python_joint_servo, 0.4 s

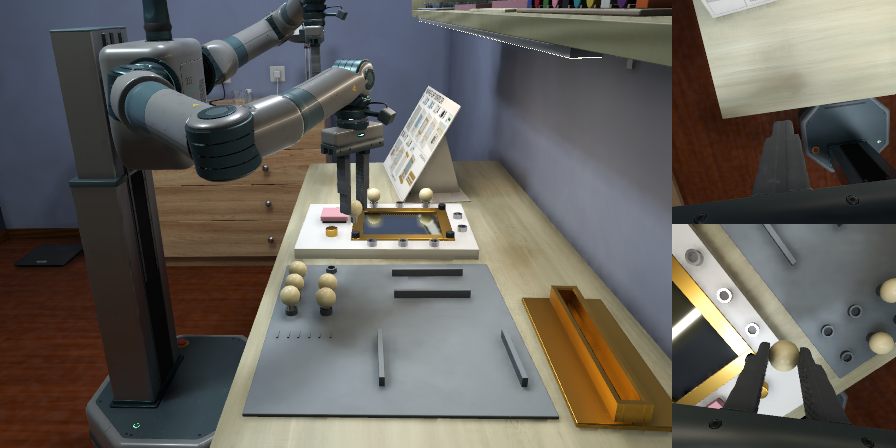R joints 82 56 -74 118 90 -101 -72, 526 -303 128, -1 0 -100, -72 -69 1, 34. L joints 119 67 -87 129 -62 105 -114, 403 339 301, 0 0 -100, 0 -100 0, 0. Torso joints 641. Base. Camera 557 -1406 512, -6 93 -36, 100 5 -3
right.servo_j([1.428, 0.974, -1.287, 2.053, 1.576, -1.759, -1.265])
right.gripper.move(0.034)
left.servo_j([2.080, 1.166, -1.510, 2.245, -1.074, 1.841, -1.983])
left.gripper.move(0.000)
torso.move(0.641)
base.move(0.000, 0.000, 0.000)

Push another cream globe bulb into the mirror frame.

right.servo_j([1.461, 0.686, -1.327, 1.911, 1.547, -1.764, -1.121])
right.gripper.move(0.025)
left.servo_j([2.081, 1.167, -1.509, 2.246, -1.073, 1.841, -1.983])
